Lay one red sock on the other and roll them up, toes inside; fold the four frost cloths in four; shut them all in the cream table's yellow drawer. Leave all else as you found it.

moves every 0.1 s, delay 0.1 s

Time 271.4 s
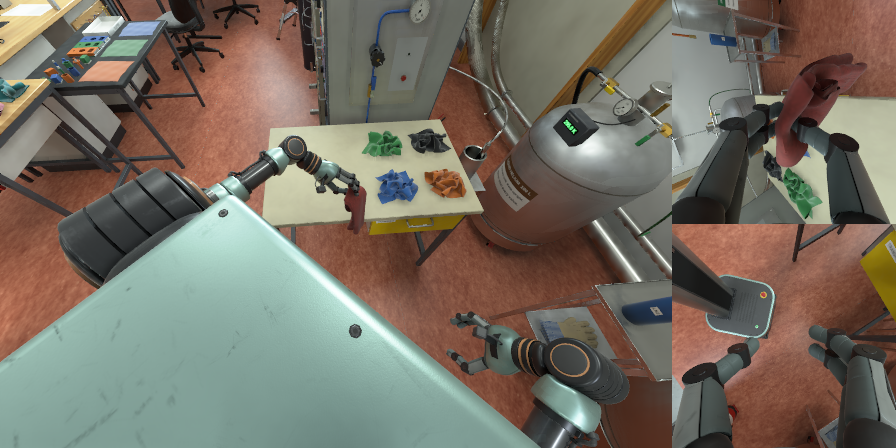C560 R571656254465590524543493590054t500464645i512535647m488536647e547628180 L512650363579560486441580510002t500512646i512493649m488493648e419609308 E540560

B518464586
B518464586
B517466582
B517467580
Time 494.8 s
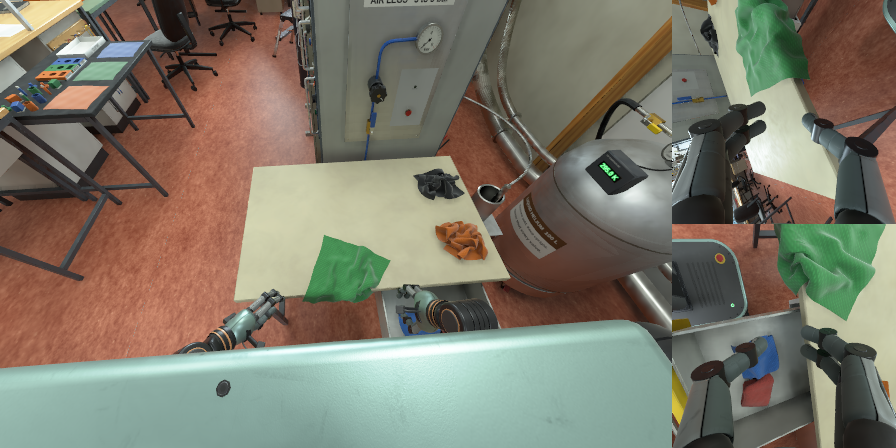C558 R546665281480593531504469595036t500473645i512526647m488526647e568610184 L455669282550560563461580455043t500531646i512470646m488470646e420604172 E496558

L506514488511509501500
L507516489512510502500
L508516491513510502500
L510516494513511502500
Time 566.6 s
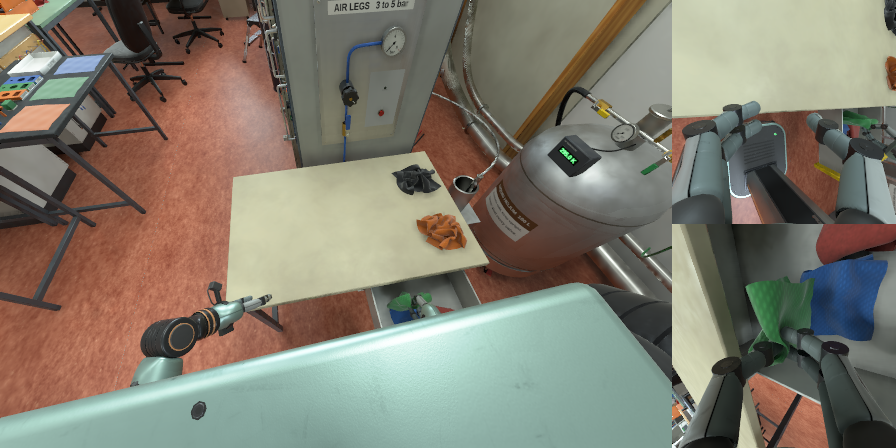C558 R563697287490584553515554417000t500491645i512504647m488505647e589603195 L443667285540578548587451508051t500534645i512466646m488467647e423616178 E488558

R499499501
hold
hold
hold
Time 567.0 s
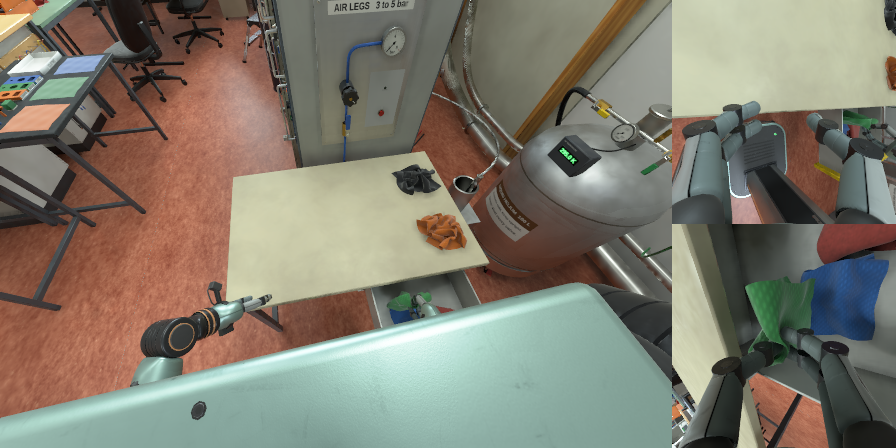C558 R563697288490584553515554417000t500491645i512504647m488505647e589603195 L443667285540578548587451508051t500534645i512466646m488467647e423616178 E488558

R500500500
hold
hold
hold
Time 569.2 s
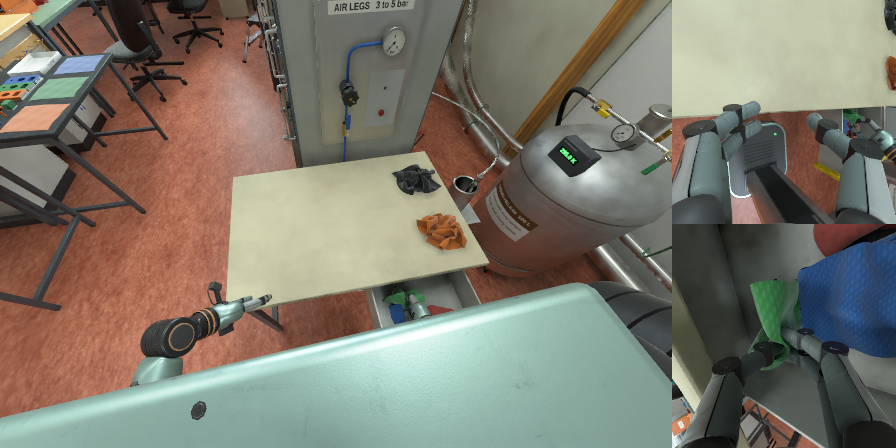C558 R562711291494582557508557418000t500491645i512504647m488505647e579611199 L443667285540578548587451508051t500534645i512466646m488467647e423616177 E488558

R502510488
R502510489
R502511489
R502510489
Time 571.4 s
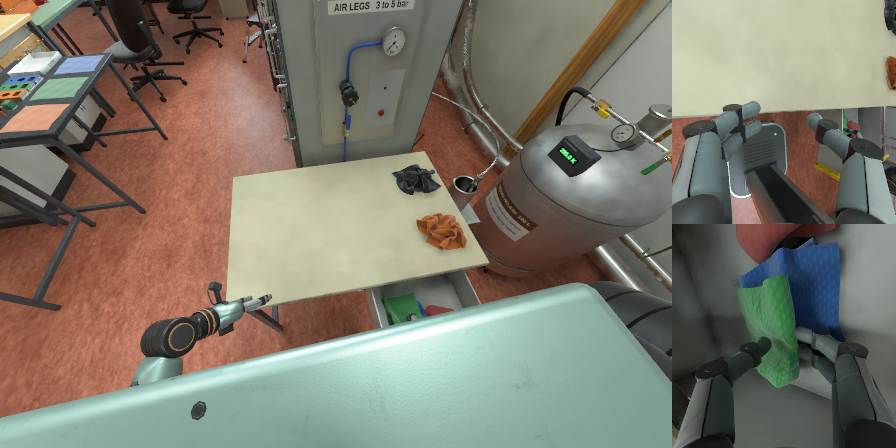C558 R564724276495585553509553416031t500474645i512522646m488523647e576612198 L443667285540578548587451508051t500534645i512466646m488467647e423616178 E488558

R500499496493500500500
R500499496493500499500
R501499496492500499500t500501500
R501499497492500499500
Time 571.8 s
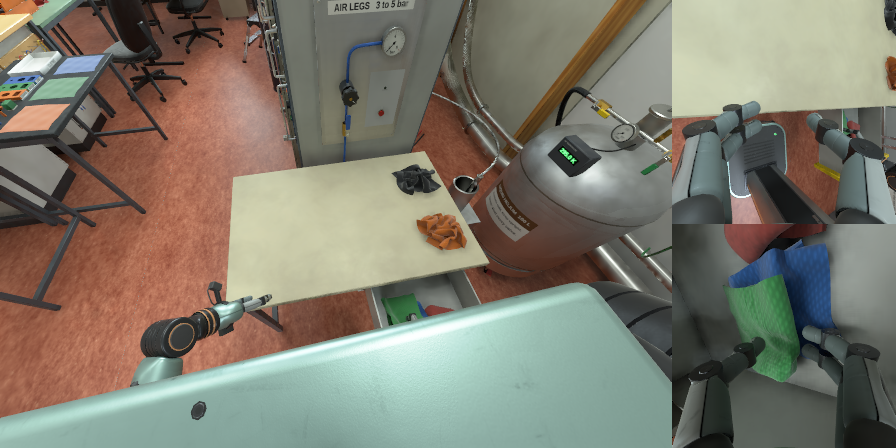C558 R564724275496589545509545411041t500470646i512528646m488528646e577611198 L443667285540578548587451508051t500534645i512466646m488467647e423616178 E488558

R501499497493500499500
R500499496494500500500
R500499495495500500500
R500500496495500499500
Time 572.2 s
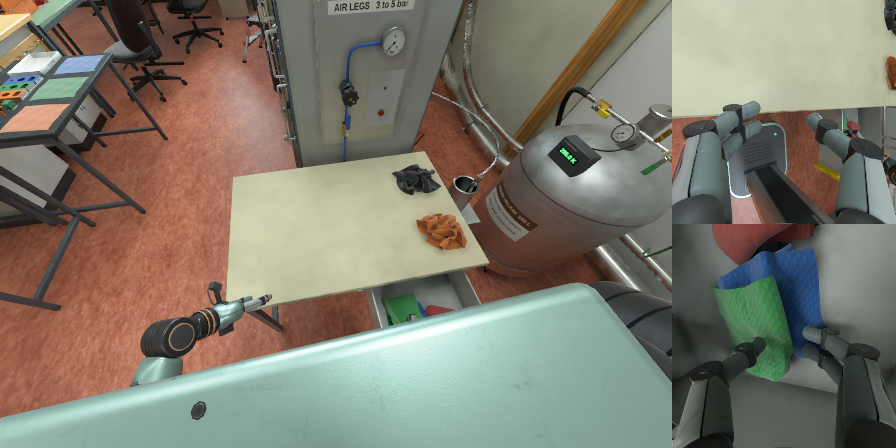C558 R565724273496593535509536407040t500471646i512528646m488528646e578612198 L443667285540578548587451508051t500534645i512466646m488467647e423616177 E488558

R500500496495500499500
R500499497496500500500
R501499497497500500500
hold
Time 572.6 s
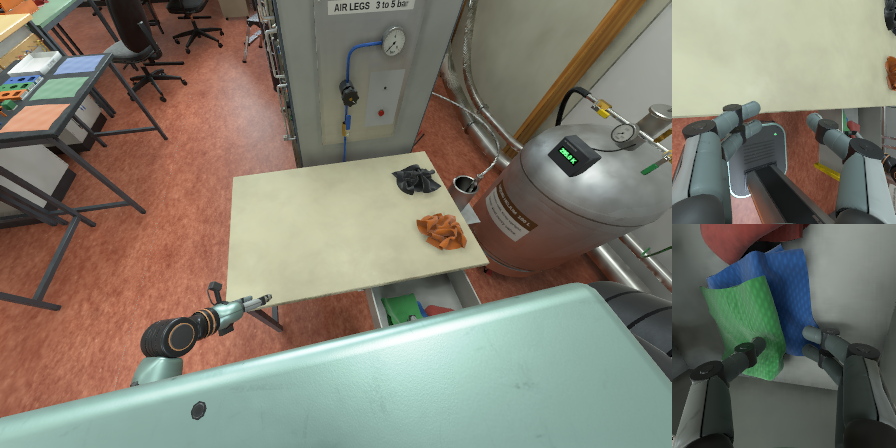C558 R565724271497596529509529405040t500471646i512528646m488528646e578612199 L443667285540578548587451508051t500534645i512466646m488467647e423616178 E488558

R500500500
hold
hold
R500490500499501500500t500505500i500497500m500496500 L499500502503503500500t500496500i500504500m500505500
R500479501497503500500i500496500m500495500 L499500504505507501500t500495500i500505500
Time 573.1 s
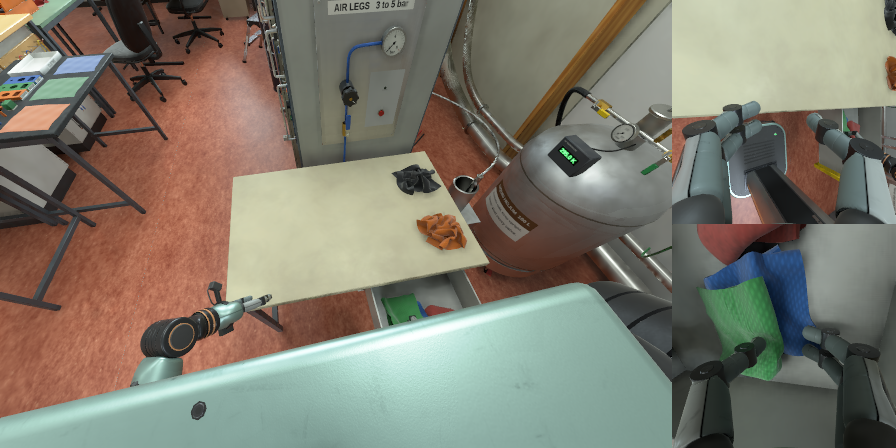C558 R565724271497596528510528404040t500471646i512528646m488528646e578612199 L443667285540578548587451508051t500534645i512466646m488467647e423616178 E488558

R501469503496505500500 L498500505508511502500t500495500i500505500m500506500
R501463505496506500500i500499500m500499500 L498500506510513502500t500495500i500505500m500505500
R501461506496506500500t500506498i500496499m500496499 L498501506510514501500t500499500i500501500m500501500
R501461507495507500500t500500499i500498500m500499500 L498501506509513501500t500494499i500504500m500505499
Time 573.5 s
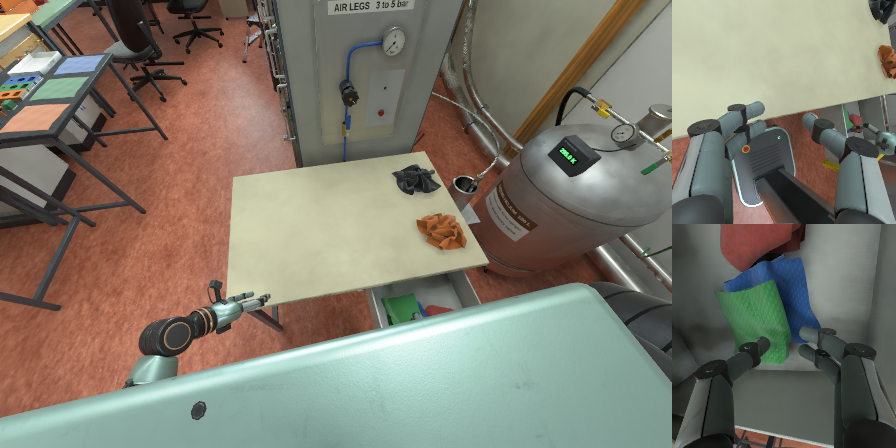C558 R565712272499597524504524403031t500476646i512525646m488524646e582608196 L442667287545574550588452491039t500529646i512472646m488473647e418615178 E488558

R502459511495508500500t500499500 L498501505509512501500t500498500i500503500m500501500
R503459514496508500500i500500501 L498500505508510501500t500496499m500504499
R503458518496509501500 L498500505508510501500t500501500i500501500m500499500
R503458521496509501500 L499500505507510501500
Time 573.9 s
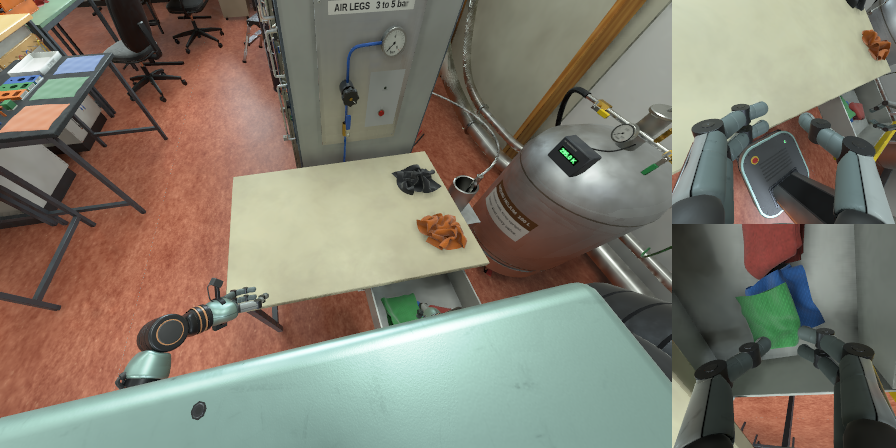C558 R566696275501598518494518402029t500477645i512523646m488523646e590605198 L442668289553568551585456471033t500525645i512475646m488476647e413615181 E488558

R503461523496509501500 L499501504507510501500
R504463525496509500500 L499500504507510501500
R504469526496509500500 L498500504508510501500
R504474527496509501500 L498501504508510502500
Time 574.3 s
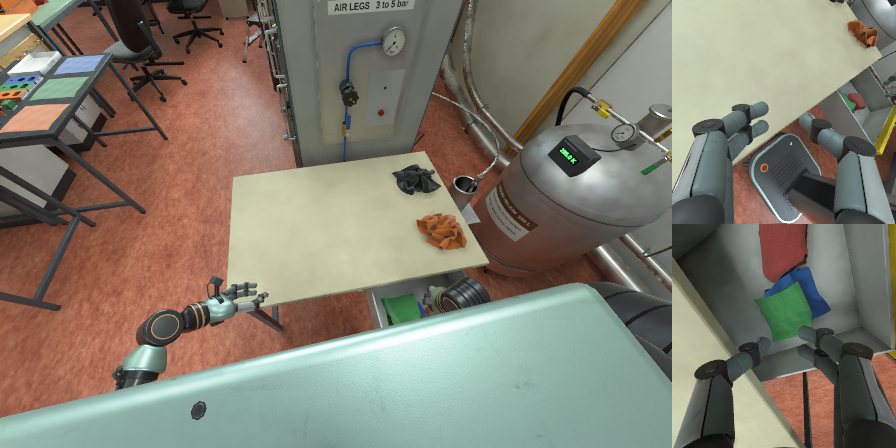C558 R567680284502599512481512403029t500476645i512523647m488523646e604604210 L441668291559564550580461455034t500526645i512475646m488475646e411616184 E488558

R505481528496509501500 L498501505508510502500
R505486529496508501500 L499500505507510501500
R505490531496508502500 L499500505507510501500
R506491534495508502500 L498500504508510501500
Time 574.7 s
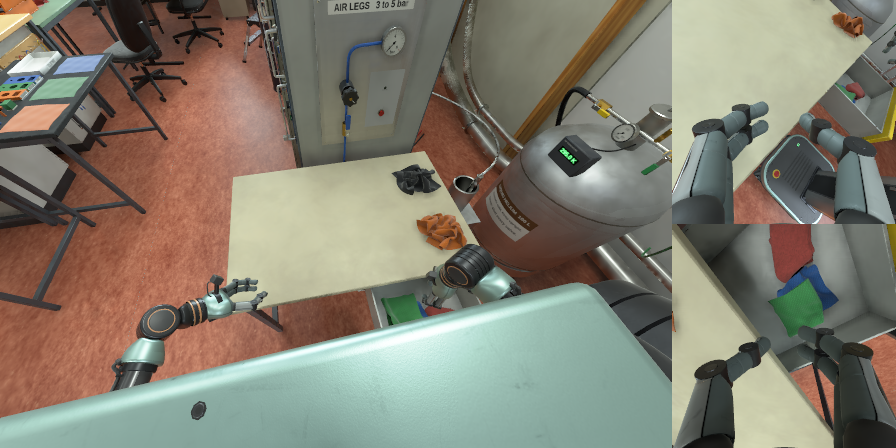C558 R569672295502600506469506405029t500476645i512523647m488523646e611604226 L440668293565559548574469440034t500526645i512475646m488475646e409617187 E488558

R507492536495508502500 L498500504508510501500
R507492538496508503500 L498500504507511501500
R508493540496508503500 L498500505508511501500
R509494542496508502500 L498500504508510501500
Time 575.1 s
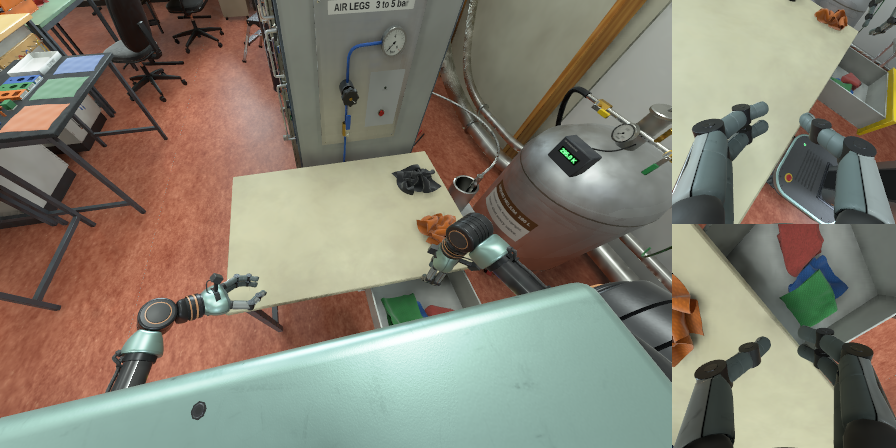C558 R571668310499600499458499409029t500476645i512523647m488523646e611608241 L440668294571555544564477427034t500526645i512475646m488475646e408618191 E488558

R508495542496508502500 L499500504508510501500
R508496542496508502500 L499500504507510501500
R508496543496509502500 L498500505508511502500
R508497541496508502500 L498500504508510502500
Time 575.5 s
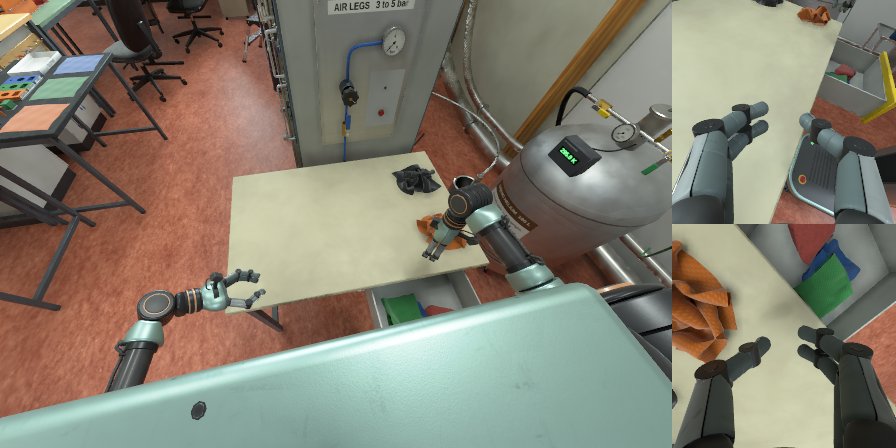C558 R575666327495600493448491415029t500476645i512523647m488523646e603613256 L439668296576552539553487416034t500526645i512475646m488475646e408620197 E488558

R508499539497507502500 L498500504508511501500
R508501537497507502500 L499500504508511501500
R508505536497507502500 L499500505508511501500
R507508537497506503500 L499500504508511501500
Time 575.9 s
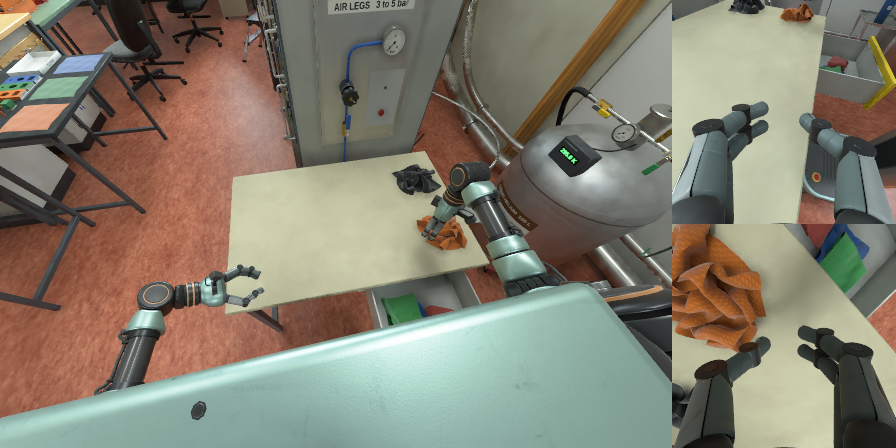C558 R578666344490599488439484422029t500476645i512523647m488523646e595614272 L439668298580549533539498408034t500526645i512475646m488475646e408622203 E488558

R507512537497505503500 L498500505509512501500
R507514536497505502500 L498500505508511502500
R506513528498504501500 L498499504506509501500
R504509519499503501500 L499499502505506501500
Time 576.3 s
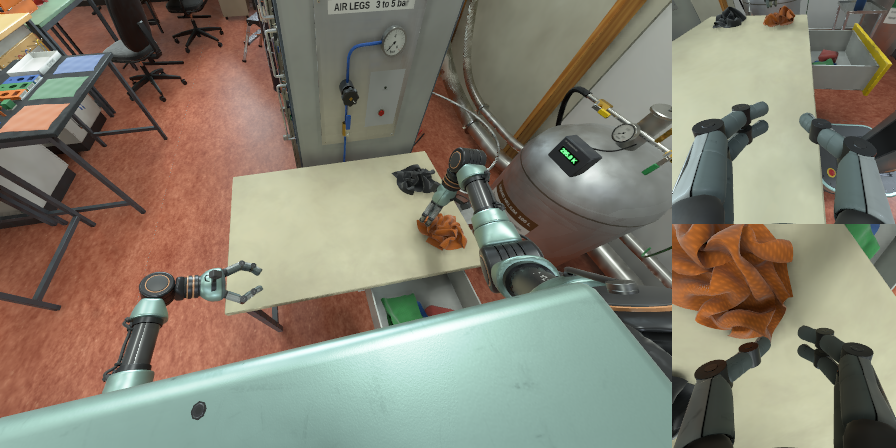C558 R581671359484597483434477428029t500476645i512523647m488523646e585609289 L438669300584547526524510403034t500526645i512475646m488475646e408623210 E488558

R503504508
L500499498501501500500
L500499498
hold
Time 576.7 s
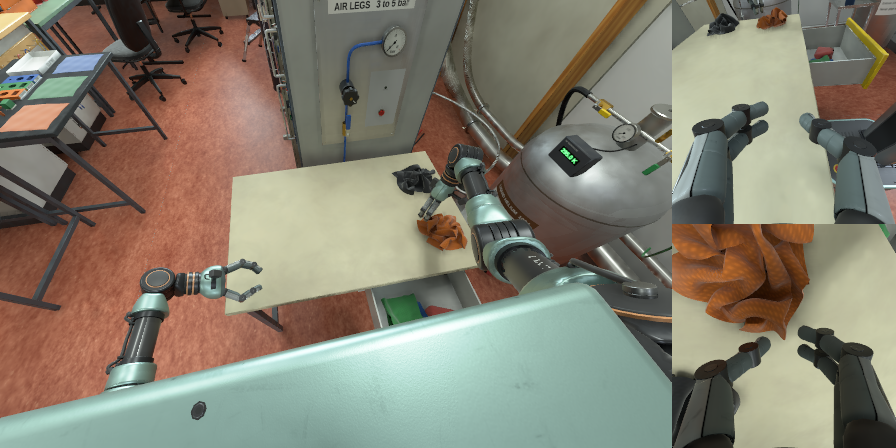C558 R582674364483597483433476430029t500476645i512523647m488523646e582604296 L438668301585546523519514403034t500526645i512475646m488475646e409623212 E488558

hold
hold
hold
R499499498 L500500500
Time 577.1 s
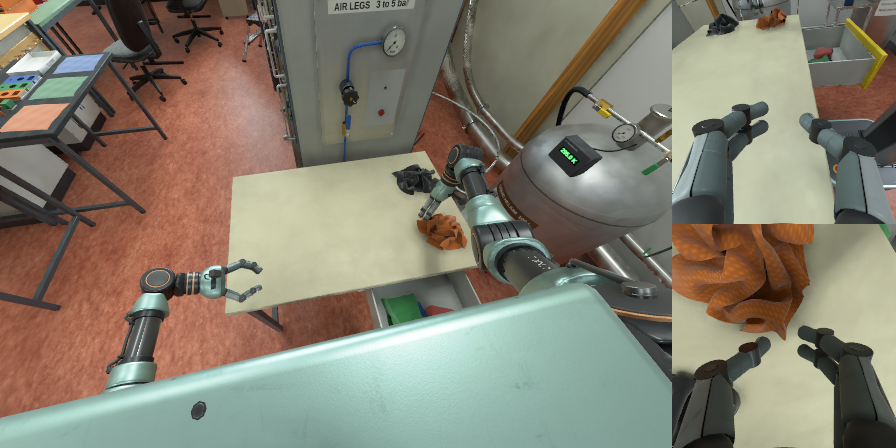C558 R582674364483597483432476430029t500476645i512523647m488523646e582604296 L438669301586546523519514403034t500526645i512475646m488475646e409623212 E488558

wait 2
L500499499
hold
R500500498501499499500t500497500i500502500m500502500
R501503497503496497500
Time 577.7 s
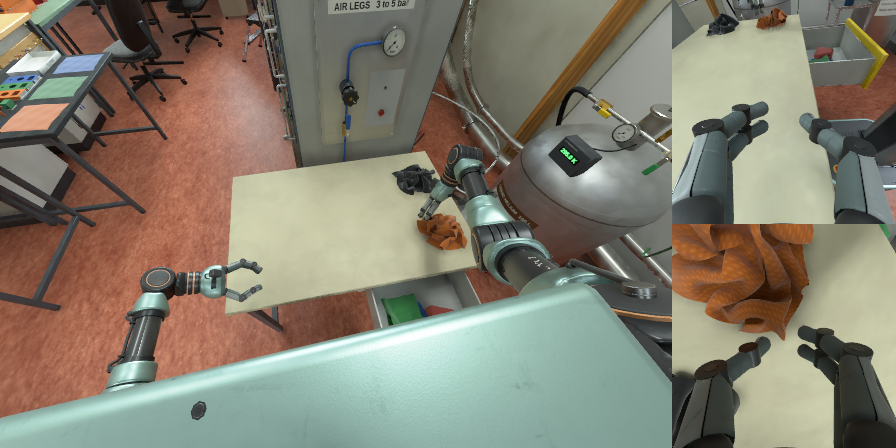C558 R582674364483597483432476430029t500476645i512523647m488523646e582605296 L438669301586546523519514403034t500526645i512475646m488475646e409624212 E488558

R501507496506492496500t500498500
R500510496508489494500
R500512496509488493500
R500514497508489494500
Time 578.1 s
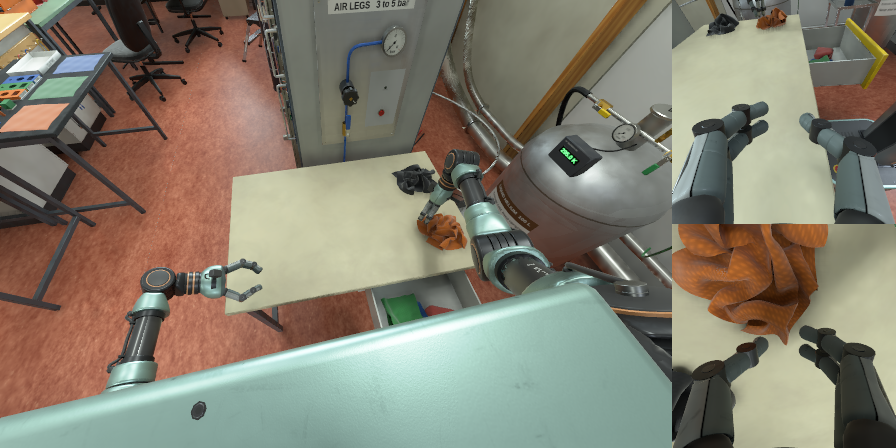C558 R582677363490599489438485423034t500474645i512525647m488525646e582608291 L438669301586546523519514403034t500526645i512475646m488475646e409624212 E488558

R500515498505493496500
R500516498
R499515498
R499511499
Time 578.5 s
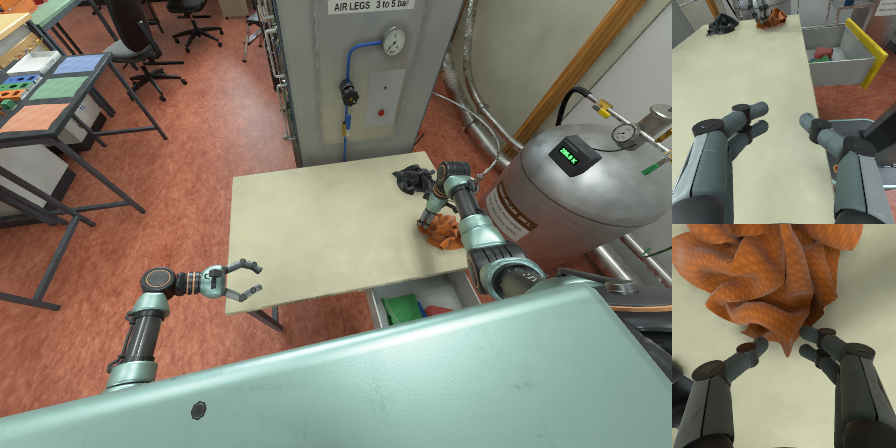C558 R582683363497600495447495416034t500474645i512525647m488525646e581612287 L438669301586546523519514403034t500526645i512475646m488475646e409624213 E488558

R499506499
R500502499
hold
hold
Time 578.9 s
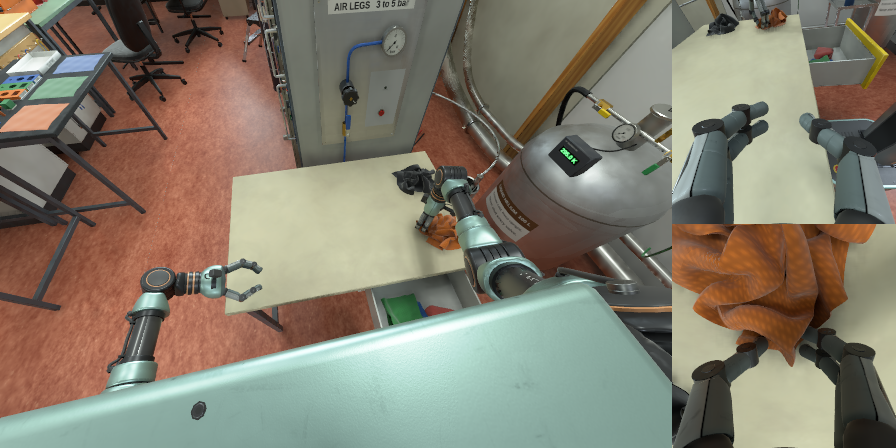C558 R582687363497600495447495416034t500474645i512525647m488525646e580612287 L438669301586546523519514403034t500526645i512475646m488475646e409624212 E488558

hold
Rt500504500i500495500m500495500
hold
Rt500504500i500495500
Rt500504500i500495500m500495500
Rt500504500i500495500m500495500
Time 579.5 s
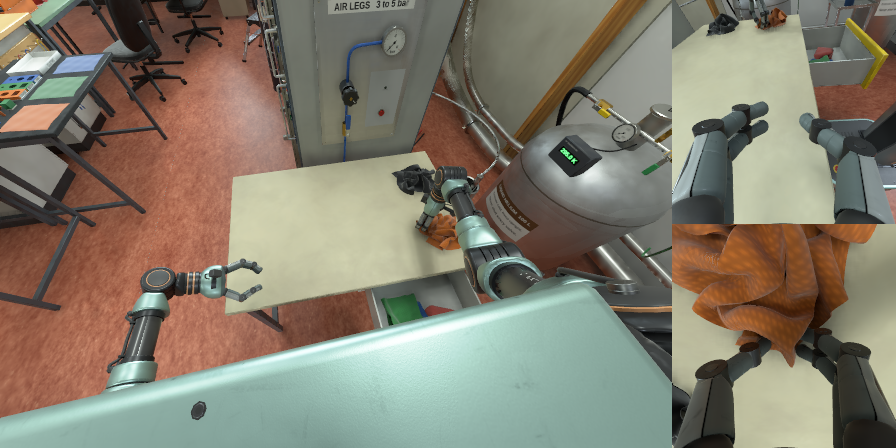C558 R582687363497600495446495416026t500477645i512521647m488520646e580612287 L438669301586546523519514403034t500526645i512475646m488475646e409624212 E488558

Rt500504500i500495500
Rt500504500i500495500m500495500
Rt500504500i500495500m500495500
Rt500504500i500495500m500495500
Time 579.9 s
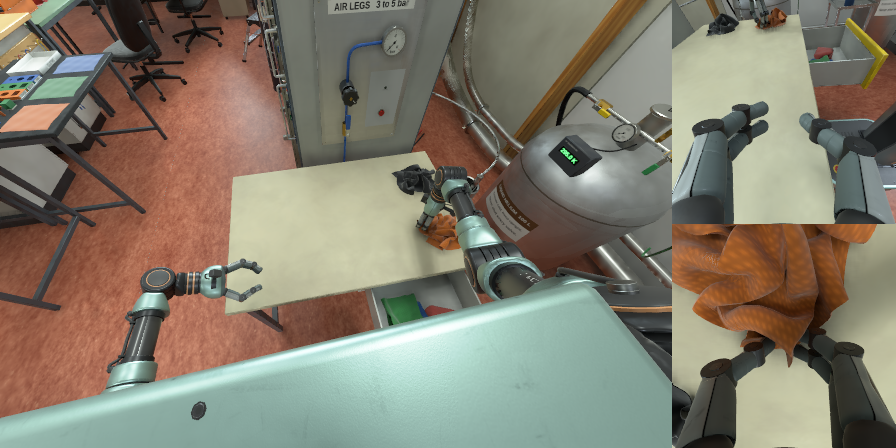C558 R582687363497600495446495416016t500482645i512515647m488515646e580612287 L438669301586546523519514403034t500526645i512475646m488475646e409624212 E488558

Rt500504500i500495500m500495500
Rt500504500i500495500m500495500
Rt500504500i500494500m500495500
Rt500504500i500494500m500495500
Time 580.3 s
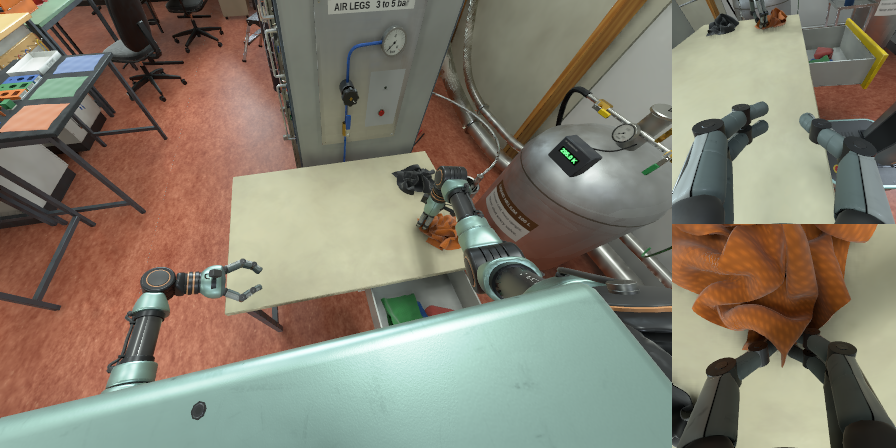C558 R582687363497600495446495416005t500487645i512510647m488510647e580612287 L438669301586546523519514403034t500526645i512475646m488475646e409624213 E488558

Rt500504500i500494500m500495500
Rt500505500i500494499m500495500
Rt500506500i500494499m500494500
Rt500507497i500493497m500494497
Rt500517492i500485493m500486493
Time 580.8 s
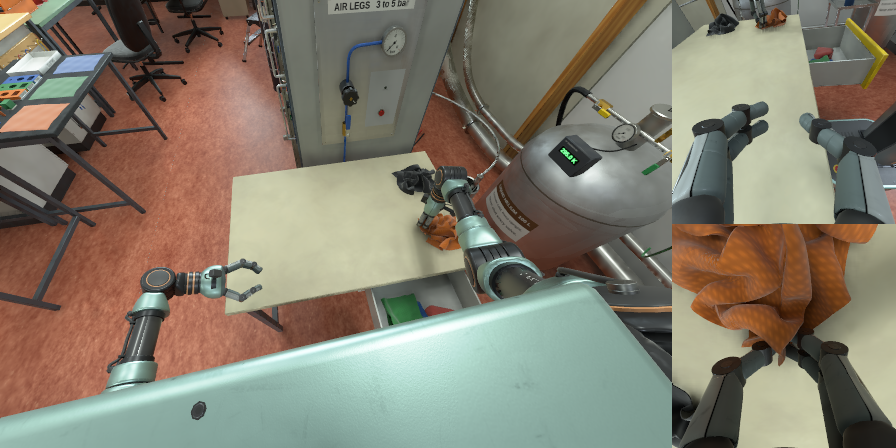C558 R582687363497600495446495416000t500489647i512506648m488506648e580612287 L438669301586546523519514403034t500526645i512475646m488475646e409624213 E488558

Rt500526486i500477489m500479489
Rt500527484i500476487m500478488
hold
Rt500525485
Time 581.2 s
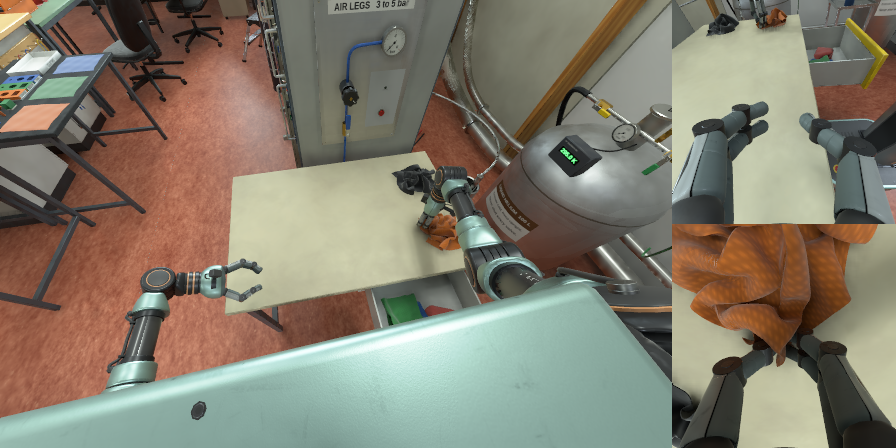C558 R582687363497600495446495416000t500491646i512504648m488503647e580612287 L438669301586546523519514403034t500526645i512475646m488475646e409624213 E488558

hold
Rm500481490
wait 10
R497492498501504501500
R494484496501509502500
R490477494501514503500
R487475493500516505500
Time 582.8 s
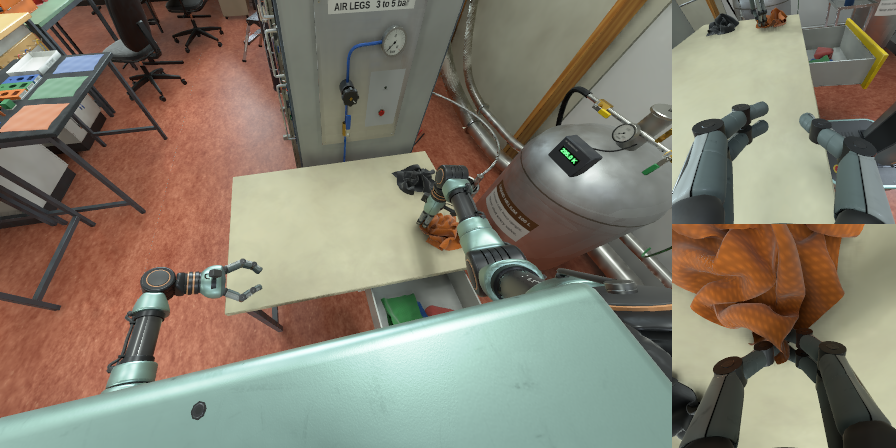C558 R581684362496600497442495419000t500492646i512504648m488502647e581613285 L438669301586546523519514403034t500526645i512475646m488475646e409623212 E488558

R485475493499518505500
R484477492499518505500
R483479492499518505500
R482480492499518506500
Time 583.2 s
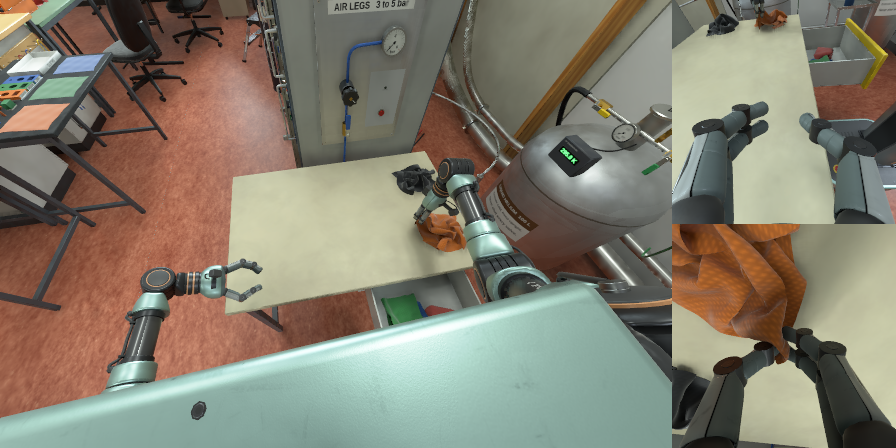C558 R575674360489599498424490435000t500492646i512504648m488502646e584614281 L438669301586546523519514403034t500526645i512475646m488475646e409624213 E488558

R482481491498518506500
R481482490498518506500
R480483490498518506500
R479483491498518506500
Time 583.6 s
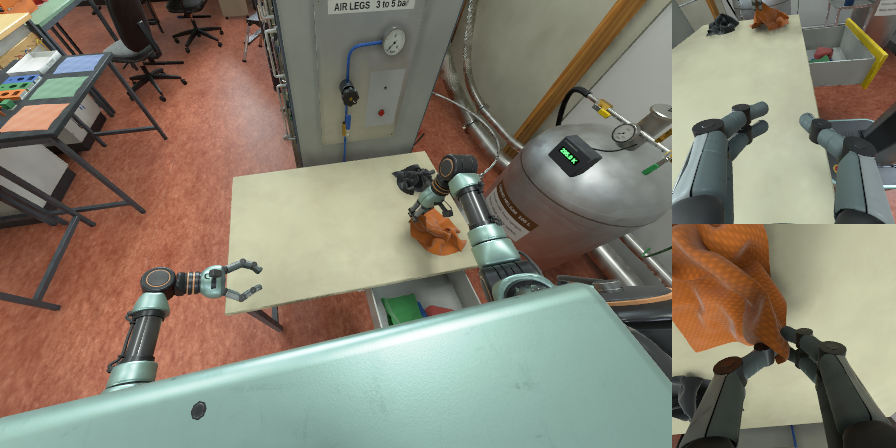C558 R567667356481598500412483457000t500492646i512504648m488502646e587615277 L438669301586546523519514403034t500526645i512475646m488475646e409624213 E488558

R478483490498518506500
R479484490498518506500
R478485490499518506500
R478485490499518506500
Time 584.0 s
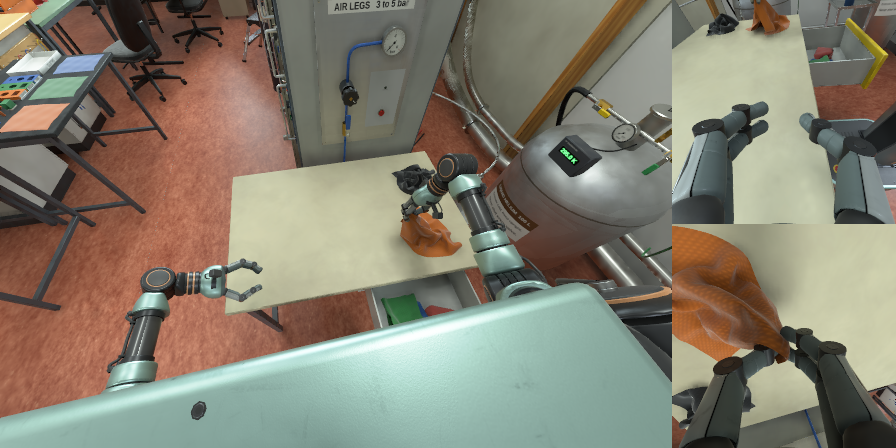C558 R558660353473596504405475481000t500492646i512504648m488502646e588616273 L438669301586546523519514403034t500526645i512475646m488475646e409624213 E488558

R477485489498518506500
R477485489498518506500
R477485489496516506500
R477485489494515508500
